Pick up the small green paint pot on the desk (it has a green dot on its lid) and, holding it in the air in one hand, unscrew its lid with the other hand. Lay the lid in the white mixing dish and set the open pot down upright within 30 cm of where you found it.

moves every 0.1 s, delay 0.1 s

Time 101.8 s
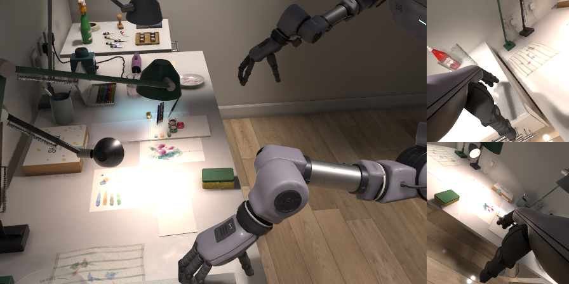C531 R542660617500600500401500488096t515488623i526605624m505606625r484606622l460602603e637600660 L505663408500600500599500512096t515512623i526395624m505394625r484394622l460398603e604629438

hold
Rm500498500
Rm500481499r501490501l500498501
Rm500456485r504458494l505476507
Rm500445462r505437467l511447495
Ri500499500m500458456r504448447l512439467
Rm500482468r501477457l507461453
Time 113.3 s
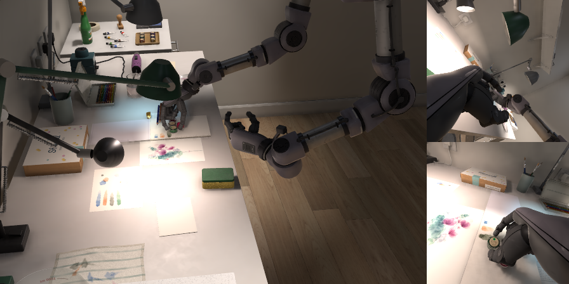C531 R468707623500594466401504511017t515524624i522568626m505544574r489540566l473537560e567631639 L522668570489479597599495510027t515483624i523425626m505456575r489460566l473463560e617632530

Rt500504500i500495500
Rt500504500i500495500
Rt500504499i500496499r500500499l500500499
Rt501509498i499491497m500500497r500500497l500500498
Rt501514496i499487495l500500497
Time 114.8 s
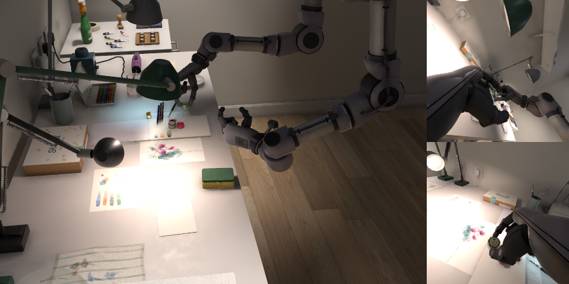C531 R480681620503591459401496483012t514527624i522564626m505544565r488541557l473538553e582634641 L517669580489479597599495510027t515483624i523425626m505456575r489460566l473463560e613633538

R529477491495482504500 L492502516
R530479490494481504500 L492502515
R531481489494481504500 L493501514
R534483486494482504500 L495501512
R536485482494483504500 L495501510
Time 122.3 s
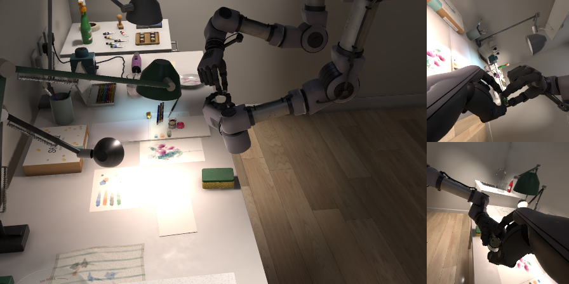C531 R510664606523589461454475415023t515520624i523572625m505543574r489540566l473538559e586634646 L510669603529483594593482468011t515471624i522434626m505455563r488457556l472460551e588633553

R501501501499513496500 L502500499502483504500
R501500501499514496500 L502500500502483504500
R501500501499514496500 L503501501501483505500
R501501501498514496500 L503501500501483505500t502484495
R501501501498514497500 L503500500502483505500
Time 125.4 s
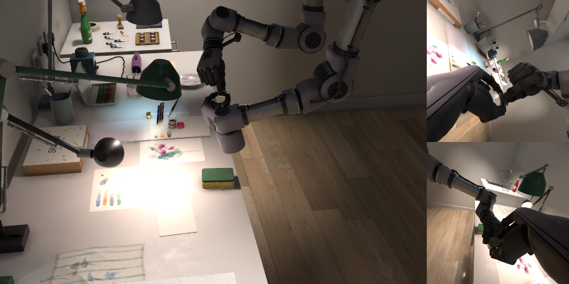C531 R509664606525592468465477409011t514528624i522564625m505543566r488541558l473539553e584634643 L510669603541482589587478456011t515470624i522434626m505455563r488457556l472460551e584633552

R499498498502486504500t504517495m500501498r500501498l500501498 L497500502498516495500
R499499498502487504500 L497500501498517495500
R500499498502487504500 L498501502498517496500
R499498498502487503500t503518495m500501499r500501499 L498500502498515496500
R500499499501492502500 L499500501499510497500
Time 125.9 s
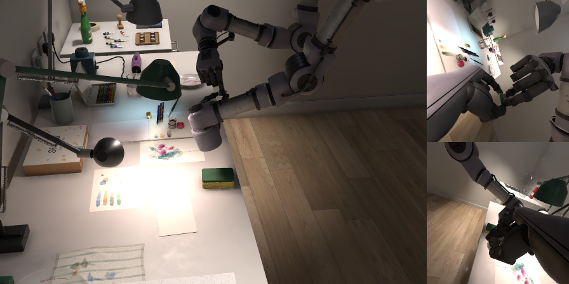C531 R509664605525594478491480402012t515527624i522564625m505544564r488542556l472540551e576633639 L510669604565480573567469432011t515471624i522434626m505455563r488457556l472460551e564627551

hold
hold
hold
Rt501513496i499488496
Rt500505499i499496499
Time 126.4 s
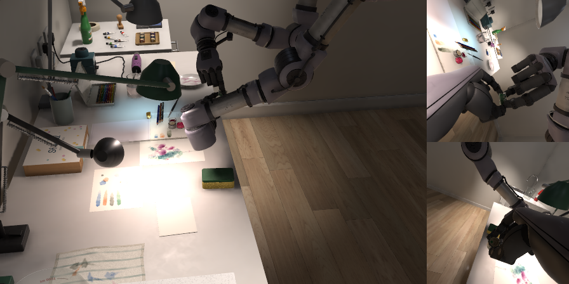C531 R509664605524595480496480402013t515527624i522564625m505545563r488543555l472540551e575632638 L510669603569479570562468429011t514471624i522434626m505455563r488457556l472460551e557623551

Rt500499500i500501500
hold
Ri500501500
Rt500499500i500501500
Rt500497500i500503500
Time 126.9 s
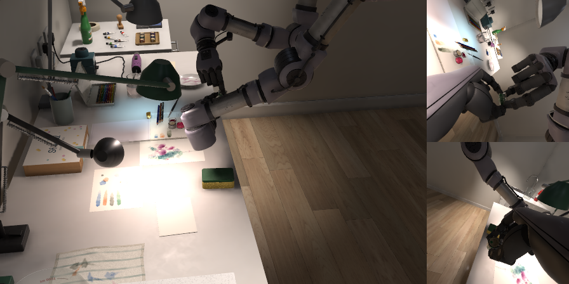C531 R509664605524595480496480402016t515525625i522566626m505545563r488543555l472540551e575632638 L510669603569479570562468429011t514471624i522434626m505455563r488457556l472460551e557623551

Rt500494500i501507500m500499503r500499503l500499502
Rt500494500i501507500m500500506r500497506l500499504
Rt499497500i500504500m500500506r500498508l500499504
Rm500500506r500498506l500499505
Rt500501500i500499500m500499505r500500504l500499504
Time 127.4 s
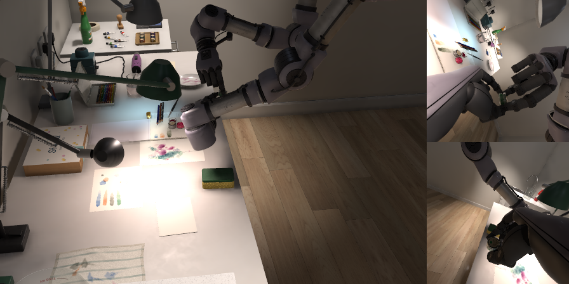C531 R509664605524595480496480402025t515519625i523573626m505545569r489540562l473539555e575632638 L510669604569479569562468429011t514471624i522434626m505455563r488457556l472460551e557623551

Rm500499504r500500503l500499504 L500500500500499501500
R500500500498505498500m500499503 L501500499501493502500
R500500501496511496500 L502500498501487504500
R501501502497513496500 L504500499501484505500
R500500502498514497500 L502500499502483504500
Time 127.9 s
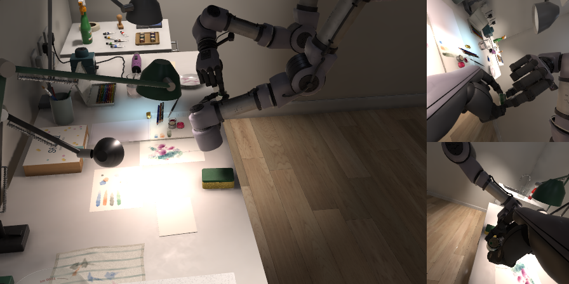C531 R509664605526593474485477404023t515520625i523572626m505543574r489540566l473538560e576633641 L510669603560482578572471437011t514471624i522434626m505455563r488457556l472460551e565627551

R500500501498514497500 L501499498502483504500
R501501501498514496500 L503500498502483505500
R501501502498514496500 L504500499502483505500
R500500502498513496500 L503500499502483504500
R500500501498513497500 L502500500502483504500
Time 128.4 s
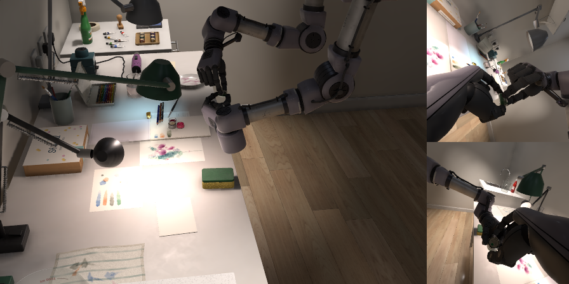C531 R509664606524591465461476411023t515520625i523572626m505543574r489540566l473538560e584634645 L510669603538483591589479460011t514471624i522434626m505455563r488457556l472460551e585633552

R501501501498514497500 L502500500502483505500
R501501501498514496500 L503500500502483505500
R501501501498514496500 L504500500502483505500
R501500501498514497500 L502500500502483505500
R501500501498513497500 L502501500502484504500t504485496i498517494
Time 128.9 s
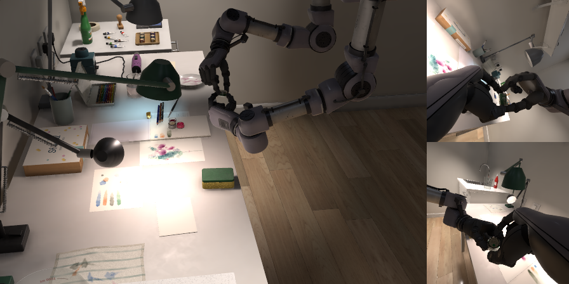C531 R509664606520587455436477427023t515520625i523572626m505543574r489540566l473538560e593634645 L511669603506482598599490492011t514471624i522434626m505455563r488457556l472460551e600634555

R501500501498514497500 L503501500502483505500
R501501501498513497500 L503500501502484505500
R501501500499508498500 L502500501502490502500
hold
R499499500
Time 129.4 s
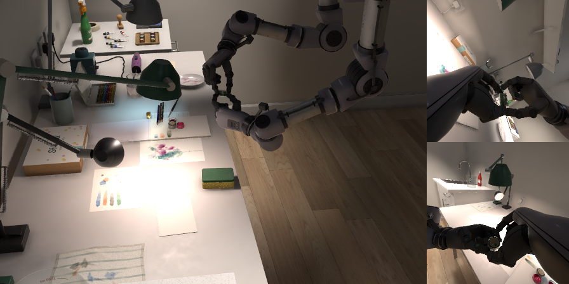C531 R510664606514585449422478442023t515520625i523572626m505543574r489540566l473538560e601633643 L511669603483479596599496516011t515471624i522435625m505455563r488457556l472460551e608633558

hold
Rt500502500i500498500
Rt500505500i500495500
R500501500501500499500t500505500
Rt500505500i500495500
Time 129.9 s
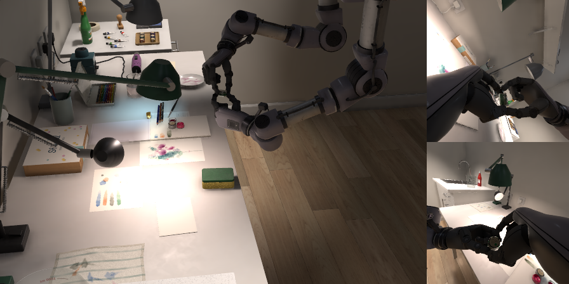C531 R510664606515585449422478441019t515523625i522569626m505543574r489540566l473538560e601633643 L511669603483479596599496516011t515471624i522435625m505455563r488457556l472460551e608633558

R500500500t500505500i500495500
Rt500505500i500495500
R500500500500499500500t500506500i500500499 L500500500500501500500
R499500500501494501500t501506498i500494498m500500499l500500499 L499500500499507499500
R499499499502489503500t502512496i499487496m500500497r500500497l500500497 L498500500498513497500
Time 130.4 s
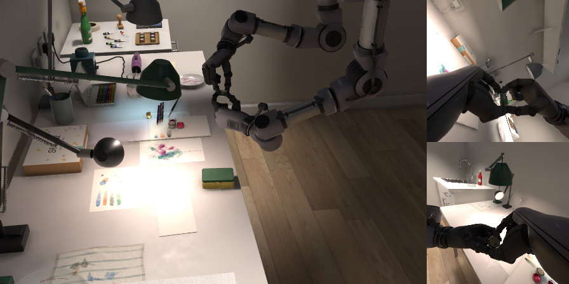C531 R510664606516585450423479440013t515527625i522567626m505543574r489540566l473538560e600633643 L511669603485479597599496515011t515471624i522435625m505455563r488457556l472460551e608633558

R498499499502486504500t502517494i499481494 L496499499498517495500
R499499499502486503500i499483495m500500497r500500497 L497500499498517495500
R499499499502486503500m500500497r500500497l500500498 L497500500498517495500
R498499499502486504500m500500497l500500498 L497500500498517495500
R499499499502486504500i499483494m500500497r500500497l500500498 L497500500498517495500
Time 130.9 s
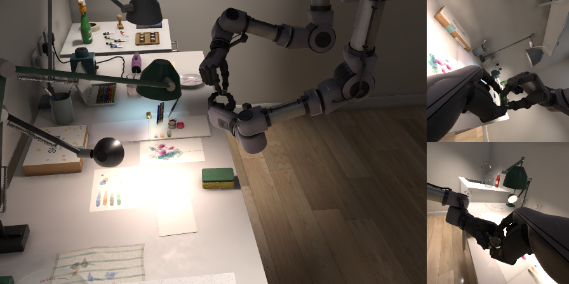C531 R510664606522588459442478422011t514528624i522565626m505543570r489540562l473538556e592634645 L510668603513482597598487485011t515471624i522435625m505455563r488457556l472460551e599634555

R499499499502486503500m500500497r500500497l500500498 L498500500498517495500
R499499499502487503500 L498500500498516495500
R499499499502487504500m500500497r500501497l500501498 L497501501498517496500
R499499499502486504500 L497501501499517496500
R500499499502486504500 L497500501498517495500
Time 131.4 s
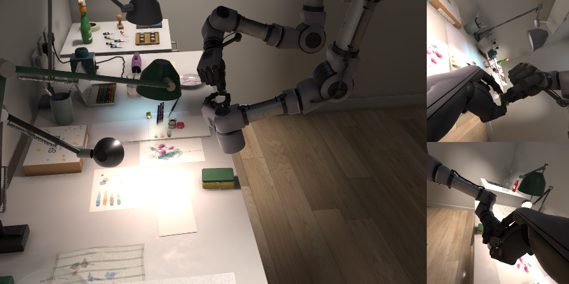C531 R510664606525592468465478409011t514528624i522565625m505543565r488541557l473538553e584634644 L510669603541482589587478456011t516471624i522435625m505455563r488457556l472460551e584633552

R499498498501486504500t504516496m500501498r500501499l500501498 L497500501498517495500t502484495
R500499499501486503500 L498501502498517496500
R499499499501486504500 L497500502498517496500
R500498499501488504500 L498500501498515496500
R500499499501493502500 L499500500499509498500
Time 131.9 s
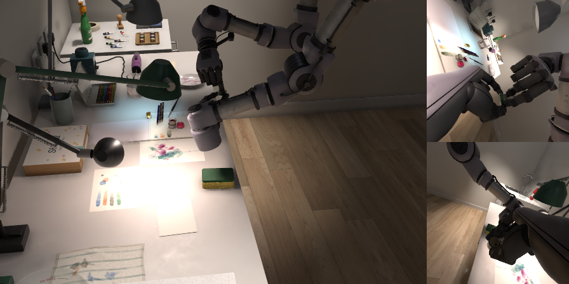C531 R509664606524594477492478403012t515527624i522564625m505544563r488542556l472539551e576633640 L510669604565480573567469432011t515471624i522435625m505455563r488457556l472460551e563626551

R500500500500497500500 L500500500499504499500
R501500500
hold
Rt501513497i499488496r500501500l500501500
Rt501505499i500496499
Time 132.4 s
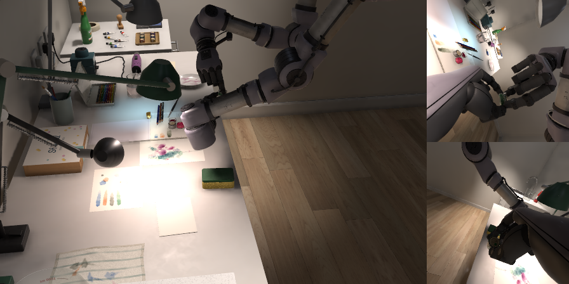C531 R509664605525594478496478402012t515527624i522564625m505544563r488542556l472539551e574632639 L510669604569479569562467429011t514471624i522435625m505455563r488457556l472460551e557623551

Rt501500500i500501500r500499500l500499500
Rt500499500r500499500l500499500
Ri500501500
Rt500499500
Rt500498500i500503500
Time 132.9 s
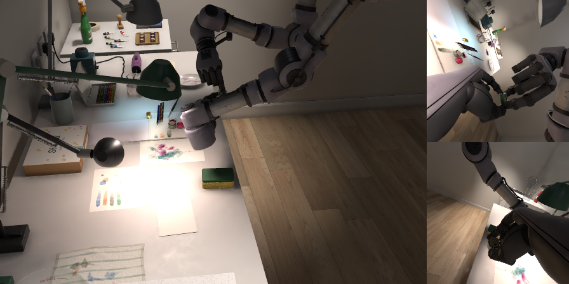C531 R509663605525594478496478402015t515525625i522566626m505544563r488542556l472539551e574632639 L510669604569479570562467429011t514471624i522435625m505455563r488457556l472460551e557623551

Rt500494500i501507500m500499503r500499503l500499502
Ri501508500m500500506r500499505l500499504
Rt500497500i501504500m500500507r500498506l500499506
Rm500500506r500499506l500500506
Ri500499500m500500505r500500505l500500504
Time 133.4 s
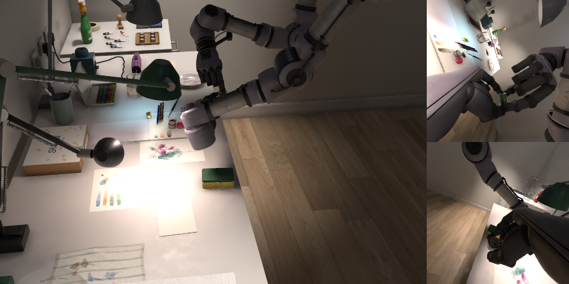C531 R509663605525594478496478402024t515520625i523574626m505544569r489540562l473538556e574632639 L510669604569479569562467429011t514471624i522435625m505455563r488457556l472460551e557623551

R500500500500501500500m500500504 L500500500500499501500
R500500501499505499500l500500501 L501501500501493502500
R500500501498510497500r500500501 L502501499502487503500
R501501501498512496500 L504500498502485504500
R500500501498513496500 L502499498501484505500
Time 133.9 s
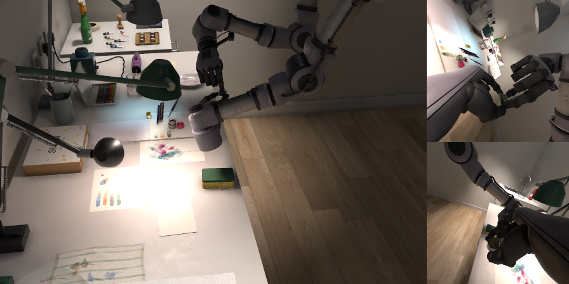C531 R509663606525593474486477404023t515520625i523573626m505544574r489540566l473538559e576633641 L510669604560481577572471437011t514471624i522435625m505455563r488457556l472460551e564627551

R500500501498513496500 L502500498501484505500
R500501502499513497500 L503500499502484504500
R501501502499513497500 L503500499502484504500
R501500501498513497500 L503500499502485504500
R500500501498513496500 L502500499502485504500
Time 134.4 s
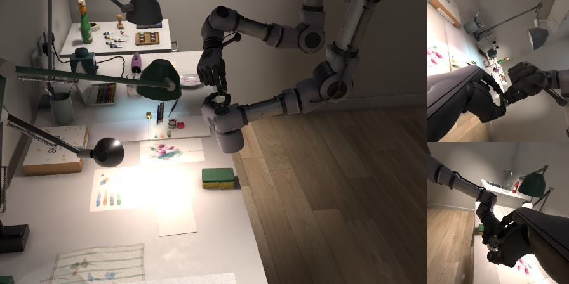C531 R509663606524591465461476411023t515520625i523573626m505544574r489540566l473538559e583634645 L510669603537483592590480460011t514471624i522435625m505455563r488457556l472460551e584633552

R500501501499513496500 L502500499502484504500
R500501501499513497500 L503500500502484504500
R502501501498512497500 L503500500502484504500
R501500501498513497500 L502500500502484505500
R501500501499512497500 L503501500502486504500
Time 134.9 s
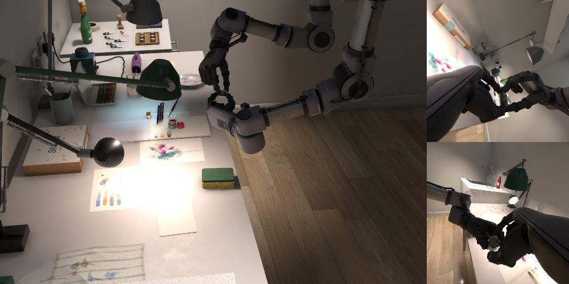C531 R510664606521588457440477424023t515520625i523573626m505544574r489540566l473538559e591634645 L510669603510482598599488488011t514471624i522435625m505455563r488457556l472460551e598634554

R500500501499508498500 L502500500501491502500
L501500500500496501500
hold
hold
L500500500
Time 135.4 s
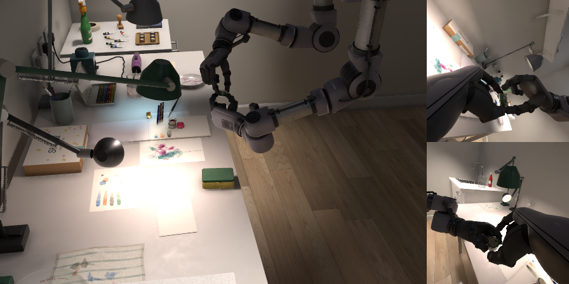C531 R509664606519587454432477430023t515520625i523573626m505544574r489540566l473538559e595634645 L511669603499481598600491499011t514471624i522435625m505455563r488457556l472460551e604633556

hold
R501501499t500504500i500497500
R501502499t500506500i500495500
R501502499
Rt500505500i500495500
Rt500505500i500495500
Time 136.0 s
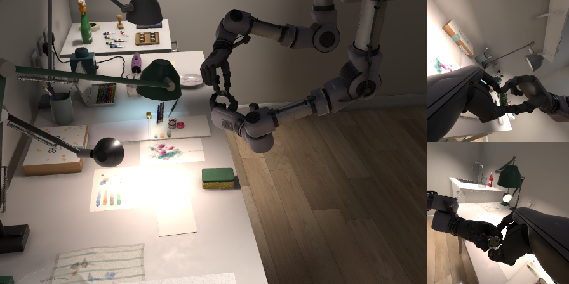C531 R510664606519587454432477430016t515525625i522569626m505544574r489540566l473538559e596633644 L511669603499481598600491499011t514471624i522435625m505455563r488457556l472460551e604633556

Rt500505500i500495500
R500500500500497501500t500504499i500497499 L499500500500504499500
R500499499501492502500t501510497i499491497m500500498r500500498l500500499 L498500500499510497500
R498499499502488503500t502516495i499485495m500500497r500500497l500500497 L497499500499514496500
R498499498502487503500t502517495i499483495m500500497 L497499500498516496500
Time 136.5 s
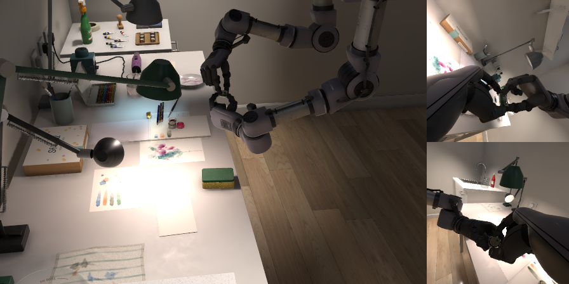C531 R510664606520587456436477426013t515528625i522566626m505544574r489540566l473538559e594634645 L511669603506482598599489492011t514471624i522435625m505455563r488457556l472460551e601634555

R499499499503487503500t502517495i499483494m500500497r500500497 L498500501498516495500
R499499499503487504500m500500497r500500497l500500498 L498500501498516495500
R499499499502487504500m500500497l500500498 L498500501499516496500
R499499498502487503500i499484495m500500497r500500497l500500498 L497500501499516496500
R499499499502487503500m500500497l500501498 L497500501498516496500
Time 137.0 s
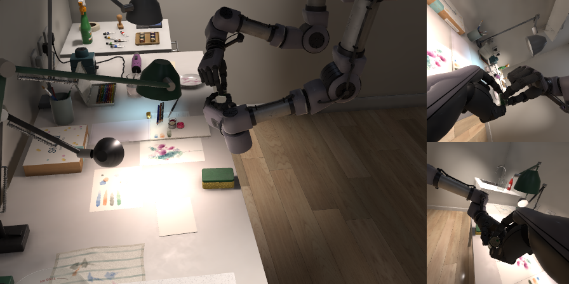C531 R510664606524591465458477412011t514528624i522565625m505544569r489540561l473538555e586634644 L510669603532482593591481464011t514471624i522435625m505455563r488457556l472460551e588633552

R499499498502487503500 L497500501498516496500
R500499499502487503500t504517495m500500497r500501497l500501498 L498500502498516496500
R500499499501487504500 L498500502498516496500
R500500499501487504500 L498500502498515496500
R500500498502487503500m500501498r500501499l500501499 L498501502498516495500
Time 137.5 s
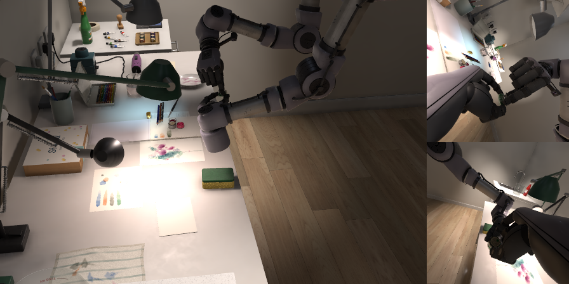C531 R510664605525593474482478404011t514529624i522565625m505544564r488541557l472539552e578633641 L510669603557481580575472440011t514471624i522435625m505455563r488457556l472460551e570629551

R500499498501490502500 L498500501499512497500
R500497500 L499499500499506499500
hold
hold
L499500500
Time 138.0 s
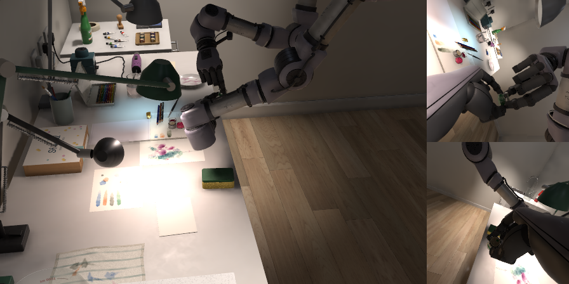C531 R510663605525595479497479402012t514528624i522565625m505545562r488542556l472540551e575632638 L510669603569479569562468428011t514471624i522435625m505455563r488457556l472460551e557623551

R499499500
hold
R500497501
R501492502
R500488509501501500500
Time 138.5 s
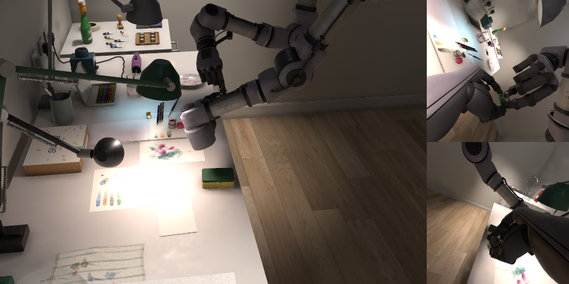C531 R510662606525595479496479402012t514528624i522565625m505545562r488542556l472540551e574632638 L510669603569479569562468429011t514471624i522435625m505455563r488457556l472460551e557623551

R498488519501503500500
R494493532501507500500
R490500544501512499500
R488506550501515498500 L500500501500498501500
R488509550501517498500t505517495r500501500 L500500500501495501500
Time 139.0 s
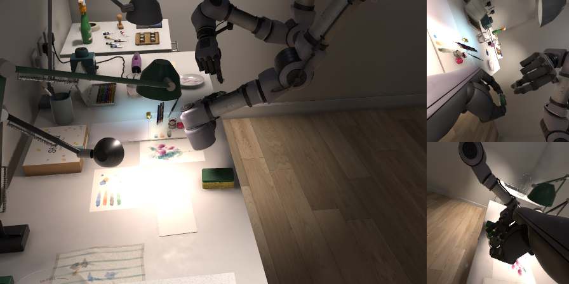C531 R507658619523595478486481403012t514529624i522565626m505545562r488542556l472540551e575634656 L510669603569480569562468429011t514471624i522435625m505455563r488457556l472460551e557623551

R488510548502518499500 L502500499501491502500
R488511547502519499500 L502500498501488504500
R489512544502519498500 L503500498502486504500
R489513542502519498500 L502500498502485504500
R490512540502518499500 L502500499502485504500
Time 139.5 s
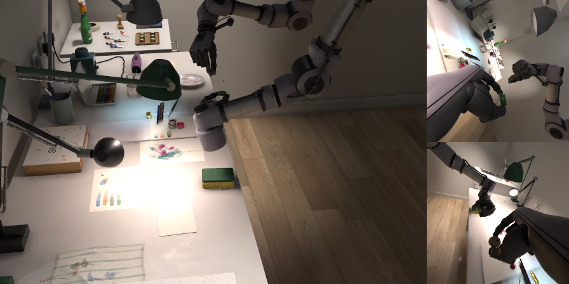C531 R500664645519595474454486413012t516528624i522565626m505545562r488543556l472540551e580627689 L510669603557482580576473440011t514471624i522435625m505455563r488457556l472460551e570629551

R490512539502518499500 L502500499502485504500
R490513539503519499500 L502500499502486503500
R491513538503519499500 L502500499501488503500
R491513537502519499500 L502500500501491503500
R490514537502519499500 L501500500501494502500
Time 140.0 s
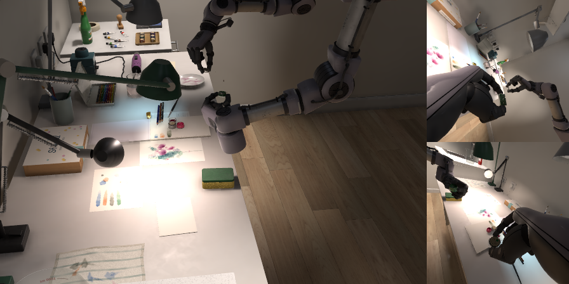C531 R495670666513595473426491433012t516528624i522565626m505545562r488543556l472540551e585618705 L510669603535483592590480462011t514471624i522435625m505455563r488457556l472460551e586633552

R490514537503518498500 L500500500501496501500
R490514536503518498500
R490515538503519499500
R490516538503518499500
R490516538502518498500
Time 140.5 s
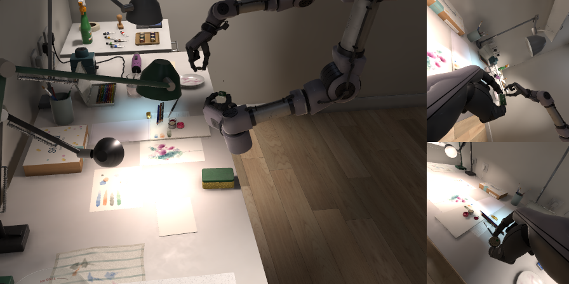C531 R489678687506596473407495463012t516528624i522565626m505545562r488543556l472540551e587613711 L510669603530483594593482467011t514471624i522435625m505455563r488457556l472460551e589633553

R489517539502519498500t502517495
R489519541503519499500
R489521542503518499500
R489523543503518498500
R488525543503517498500
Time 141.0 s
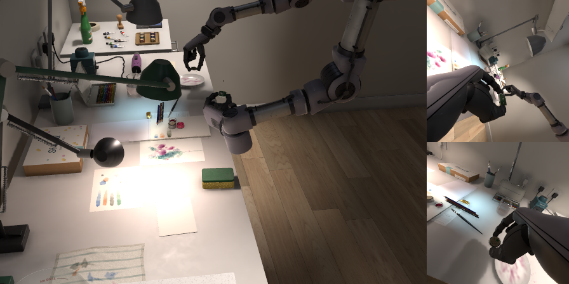C531 R483688709500597476400499496012t515528624i522565626m505545562r488543556l472540551e583614710 L510669603530483594593482467011t514471624i522435625m505455563r488457556l472460551e589633553

R490525537502514499500
R493526530502512499500
R496520520502508499500
R498510507
hold
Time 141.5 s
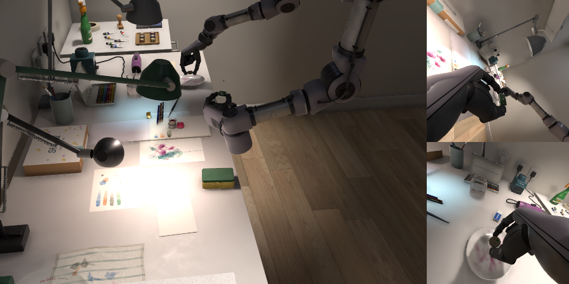C531 R478700728497598478402502521012t514528624i522565626m505545562r488543556l472540551e570617704 L510669603530483594593482467011t514471624i522435625m505455563r488457556l472460551e589633553

R500501499501500500500
hold
hold
R499507500
R499514500
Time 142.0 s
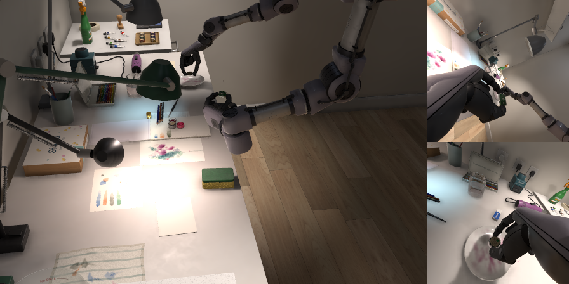C531 R478701728497598480402502521012t514528624i522565626m505545562r488543556l472540551e570617703 L510669603530483594593482467011t514471624i522435625m505455563r488457556l472460551e589633553

R499514499
R500512500
R500509500
R500507500
hold
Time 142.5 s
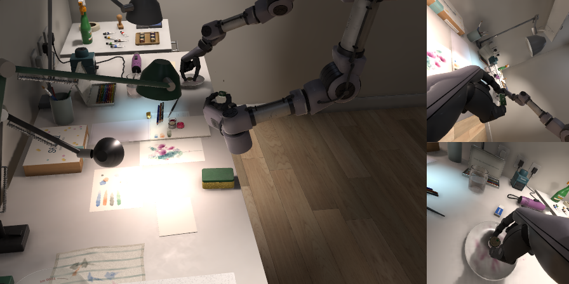C531 R478707728497598480402502521012t514528624i522565626m505545562r488543556l472540551e564618700 L510669603530483594593482467011t514471624i522435625m505455563r488457556l472460551e589633553

hold
R500500500
hold
Rt504513497i499487496
Rt501504499i499495499
Rt500499500i500501500
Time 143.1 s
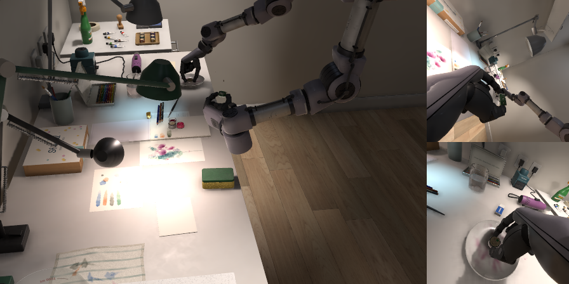C531 R478708728497598480402502521012t515528624i522565626m505545562r488543556l472540551e563618699 L510669603530483594593482467011t514471624i522435625m505455563r488457556l472460551e589633553

hold
Ri500501500
Rt500499500
Rt500497500i500502500
Rt500492500i501507500m500499503r500499503l500499502
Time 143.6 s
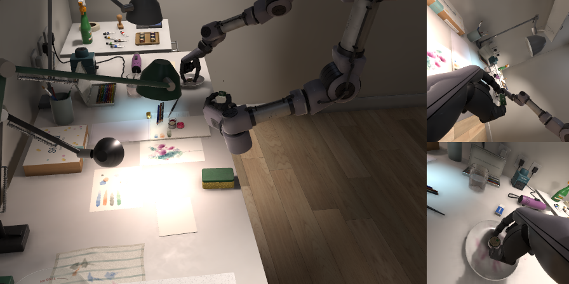C531 R478708728497598480402502521015t515526624i522567626m505545562r488543556l472540551e563618699 L510669603530483594593482467011t514471624i522435625m505455563r488457556l472460551e589633553

Rt500490500i501508500m500498507r500499505l500498505
Rt500493500m500499508r500499505l501498506
Rt500497500i500502500m500499507r500499505l500499505
Rm500500505r500499505l500499503
R500498500r500499504l500500502
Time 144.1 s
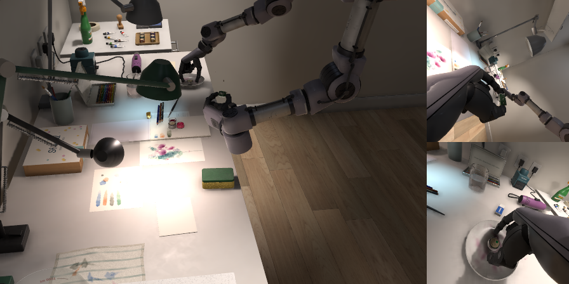C531 R478708728497598480402502521027t514517624i523575626m505543571r489541562l473538558e563618699 L510669603530483594593482467011t514471624i522435625m505455563r488457556l472460551e589633553

R501488497t501501500
R502477493r500499501l500500501
R506469484499496500500m500500501
R508464475498492501500
R509465467497490502500 Lt505483496i499515495
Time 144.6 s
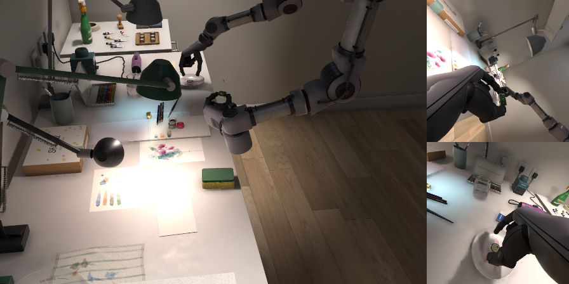C531 R479697723498598479402501517027t515518624i523575626m505543574r489540566l473538559e573618703 L510669603530483594593482467011t514471624i522435625m505455563r488457556l472460551e589633553

R511467462496488502500
R512472460496486501500
R512473458496485501500
R512475456496485502500
R512477456496484502500 Lt502483495
